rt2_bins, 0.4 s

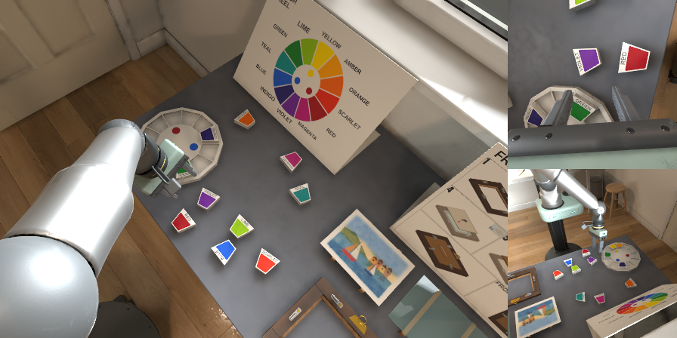R 531 129 73, 26 -16 -95, -96 -17 -23, 58. Camera 457 -178 771, 29 30 -91, 76 -65 3

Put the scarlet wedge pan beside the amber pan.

0 137 58 129 111 124 136 122
